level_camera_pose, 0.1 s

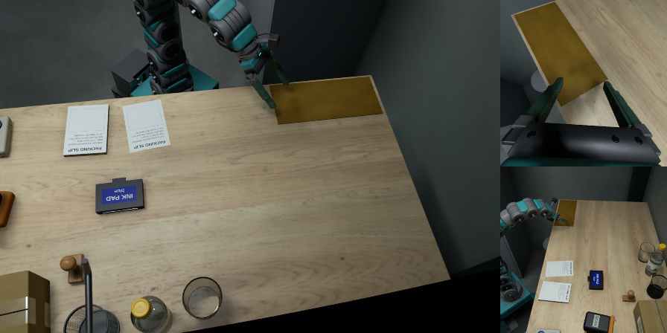R 139 858 668, 59 75 -28, -43 0 -90, 80. Camera 1808, 6 89 45, 100 -7 0
R535714417559575472457500410080

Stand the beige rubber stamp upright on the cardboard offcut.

R526711409559572465450499414080
